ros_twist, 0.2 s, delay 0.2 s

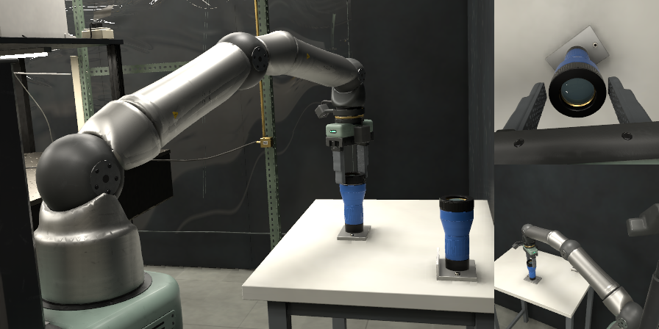R 744 -116 138, 0 0 -100, 95 -31 0, 68. Base. Camera -572 -633 410, 85 51 -16, 50 -86 -7

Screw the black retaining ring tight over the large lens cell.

twist: {linear: {x: 0.000, y: 0.000, z: 0.000}, angular: {x: 0.00, y: 0.00, z: 2.05}}
gripper: {position: 0.068}
cmd_vel: {linear: {x: 0.000, y: 0.000}, angular: {z: 0.00}}
